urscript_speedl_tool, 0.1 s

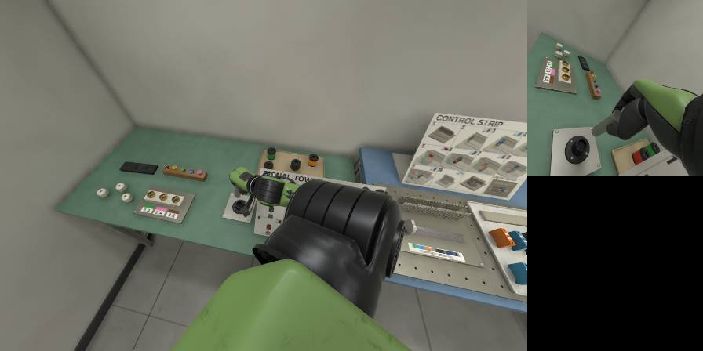R -95 562 351, -18 96 22, -65 -28 71, 9, tips 15 31 124, 16 65 124, 6 45 62, -10 43 56. Base. Head -52 54. Camera 753, 0 81 59, 100 0 0

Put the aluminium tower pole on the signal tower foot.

speedl(in_tool([0.015, -0.008, 0.094, 0.47, -0.03, 0.55]), a=5)
rq_move(255)
set_thumb([0.000, 0.000, 0.000])
set_index([0.000, 0.000, 0.000])
set_middle([0.000, 0.000, 0.000])
set_ring([0.000, 0.000, 0.000])
set_base([0.000, 0.000, 0.00])
set_head([0.00, 0.00])
